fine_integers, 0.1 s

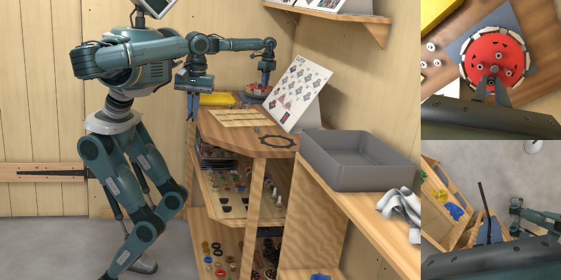R 382 -356 1027, 0 0 -100, -99 -13 0, 4. L 433 643 931, 0 0 -100, 36 93 0, 18. Base. Camera 758 -1472 1388, -25 90 -35, 95 30 7
38154,-35636,102671,23607,-20685,24,395,43258,64298,93116,5746,30873,-10,1782,0,0,0

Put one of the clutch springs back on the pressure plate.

38159,-35611,102678,23602,-20681,25,46,43192,64376,93116,5746,30872,-8,3282,-9,-2,4
